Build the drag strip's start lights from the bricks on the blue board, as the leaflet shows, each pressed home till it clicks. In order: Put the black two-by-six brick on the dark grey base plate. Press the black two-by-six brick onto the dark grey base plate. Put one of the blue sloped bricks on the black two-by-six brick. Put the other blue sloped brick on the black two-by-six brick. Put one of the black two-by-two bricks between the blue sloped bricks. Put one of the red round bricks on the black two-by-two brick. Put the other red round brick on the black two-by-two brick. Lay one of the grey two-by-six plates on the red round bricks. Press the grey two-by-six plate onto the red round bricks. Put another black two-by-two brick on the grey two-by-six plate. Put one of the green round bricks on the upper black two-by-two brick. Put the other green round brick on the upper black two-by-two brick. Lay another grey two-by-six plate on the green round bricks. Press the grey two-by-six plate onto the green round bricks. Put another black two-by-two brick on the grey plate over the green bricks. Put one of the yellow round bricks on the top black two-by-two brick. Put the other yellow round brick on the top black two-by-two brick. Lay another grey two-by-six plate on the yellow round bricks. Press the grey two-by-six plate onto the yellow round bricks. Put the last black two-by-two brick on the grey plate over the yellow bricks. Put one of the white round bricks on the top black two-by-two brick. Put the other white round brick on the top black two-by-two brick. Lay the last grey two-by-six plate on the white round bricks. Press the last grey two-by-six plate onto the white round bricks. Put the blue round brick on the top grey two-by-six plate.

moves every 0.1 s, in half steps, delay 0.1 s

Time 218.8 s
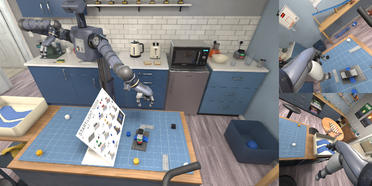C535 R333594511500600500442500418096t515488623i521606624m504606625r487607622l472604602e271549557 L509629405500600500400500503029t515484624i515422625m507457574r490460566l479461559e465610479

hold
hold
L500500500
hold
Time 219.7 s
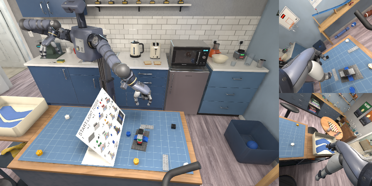C535 R331594513500600500440500420096t515488623i521606624m504606625r487607622l472604602e270549561 L504627401500600500400500505029t515484624i515422625m507457574r490460566l479461559e462608476

L494498499 B500500450
R497500503 B500500443
L497498500 B500500436
B500500430
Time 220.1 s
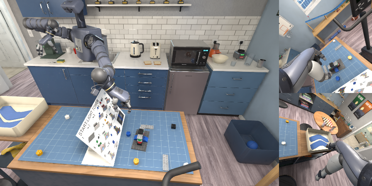C535 R320594522500600500429500430096t515488623i521606624m504606625r487607622l472604602e267549578 L474627385500600500402500520029t515484624i515422625m507457574r490460566l479461559e444608466

B500500426
R498500504 B500500422
B500500420
B500500419
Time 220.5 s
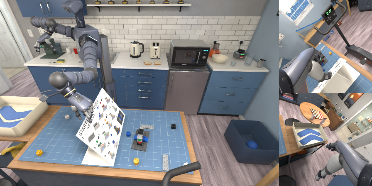C535 R307594538500600500415500448096t515488623i521606624m504606625r487607622l472604602e267550605 L427627370500600500409500541029t515484624i515422625m507457574r490460566l479461559e415608455

L500498503 B500500419
B500500420
B500500423
B500500427
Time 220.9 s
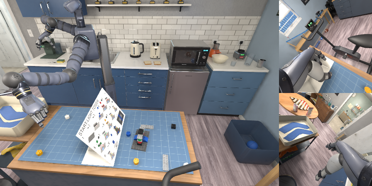C535 R297594558500600500405500470096t515488623i521606624m504606625r487607622l472604602e275550633 L372627367500600500422500562029t515484624i515422625m507457574r490460566l479461559e382608452

B500500431
B500500437
L503500500 B500500444
B500500452
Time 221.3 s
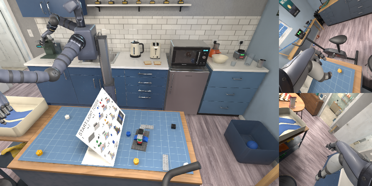C535 R292594578500600500400500490096t515488623i521606624m504606625r487607622l472604602e286550655 L326627374500600500436500577029t515484624i515422625m507457574r490460566l479461559e353608456

R500500497 L503500497 B500500460
L503500497 B500500469
L503500497 B500500479
B500500489
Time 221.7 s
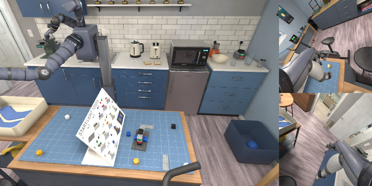C535 R291594589500600500400500503096t515488623i521606624m504606625r487607622l472604602e295550667 L300627383500600500446500584029t515484624i515422625m507457574r490460566l479461559e337608461

L506500498
R503498497
L502500499
R500500500
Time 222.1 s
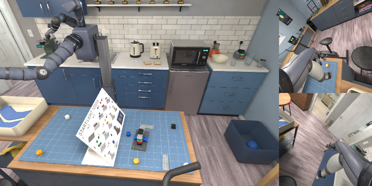C535 R292594591500600500400500505096t515488623i521606624m504606625r487607622l472604602e297550668 L296627385500600500448500585029t515484624i515422625m507457574r490460566l479461559e335608461

hold
hold
hold
hold
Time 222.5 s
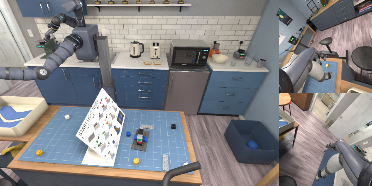C535 R291594591500600500400500505096t515488623i521606624m504606625r487607622l472604602e297550668 L296627385500600500448500585029t515484624i515422625m507457574r490460566l479461559e335608461

L517522496500506500500
L536548494500512500500
L554572490500518500500
L567584487500522500500
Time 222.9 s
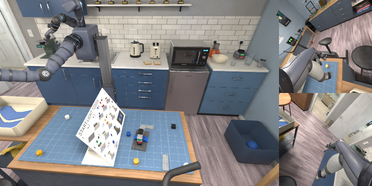C535 R291594591500600500400500505096t515488623i521606624m504606625r487607622l472604602e297550668 L300632384500600500452500588029t515484624i515422625m507457574r490460566l479461559e339613462

L576592485500524500500
L576594485500524500500
L574594487500524500500
L574594487499524498500
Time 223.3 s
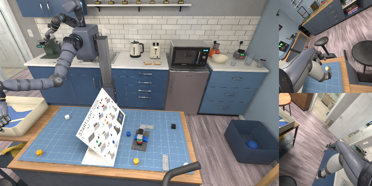C535 R292594591500600500400500505096t515488623i521606624m504606625r487607622l472604602e297550668 L315651381500600500468499595029t515484624i515422625m507457574r490460566l479461559e354627466

L574594487499524498500
L572594488500524500500
L571592486500522500500
L568588486498522501500
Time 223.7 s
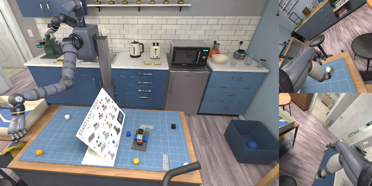C535 R291594591500600500400500505096t515488623i521606624m504606625r487607622l472604602e297550668 L331671378500600501486499599029t515484624i515422625m507457574r490460566l479461559e366636472

L555572489498518501500
L539552494499512498500
L520524496499506498500
L506508501
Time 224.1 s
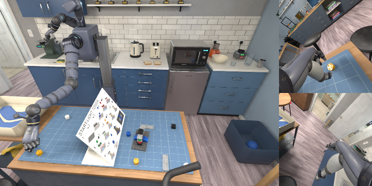C535 R292594591500600500400500505096t515488623i521606624m504606625r487607622l472604602e297550668 L343687375500600500499500600029t515484624i515422625m507457574r490460566l479461559e373638474

hold
hold
hold
hold
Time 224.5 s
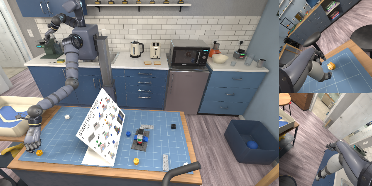C535 R291594591500600500400500505096t515488623i521606624m504606625r487607622l472604602e297550668 L344688375500600500500500600029t515484624i515422625m507457574r490460566l479461559e373638474

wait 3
L502512496
L504524489500498500500
L504530492
L500530497t500497500i500504500
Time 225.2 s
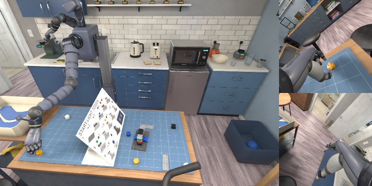C535 R292594591500600500400500505096t515488623i521606624m504606625r487607622l472604602e297550668 L344691374500600500499500600029t515484624i515422625m507457574r490460566l479461559e372637474

L500532500t501491499i501508499r500500499
L500528500t500496500i500503500r500499500
L501516502t500496500i500504500r500499500
Lt499498501i499503501
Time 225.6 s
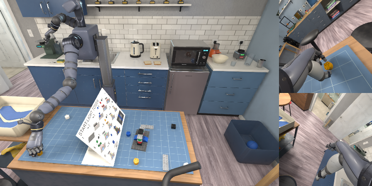C535 R291594591500600500400500505096t515488623i521606624m504606625r487607622l472604602e297550668 L344698373500600500499500600021t515478624i516428625m507457574r490460566l479461559e370637473

Lt500497500
Lt500496500i500505500r500501500
Lt500495500i500506500
Lt500499500i500503500
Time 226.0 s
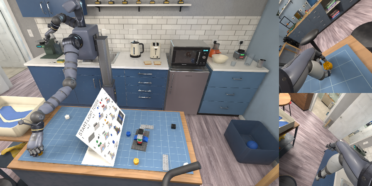C535 R292594591500600500400500505096t515488623i521606624m504606625r487607622l472604602e297550668 L344698373500600500499500600017t515476624i515431626m507457574r490459566l479461559e370637473

Lt501485496i502516495m499500499r500500498l500500499
L500500500t503471490i505529488m500500497r500500497l500500497
Lt504462483i507537482r500500497
Lm500500497r500500497l501500497
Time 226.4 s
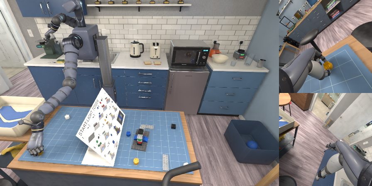C535 R291594591500600500400500505096t515488623i521606624m504606625r487607622l472604602e297550668 L344698373500600500499500600014t515474624i515434625m506457572r490460564l479460557e370637473

Lt504462483i507536482m500500497r500500497l501499498
Lm500500497r500500497l501499498
Li507537482m500500497r500500497l500500498
hold
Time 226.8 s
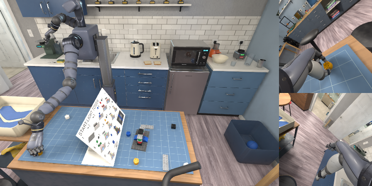C535 R291594591500600500400500505096t515488623i521606624m504606625r487607622l472604602e297550668 L344698373500600500499500600013t515473624i515434625m507457568r490460561l479460555e369637473

Lm500500497r500499497l500500498
R492502499500502500500
R471506493498508501500
R443516487498518501500 Lm500499498r499499499l500499499
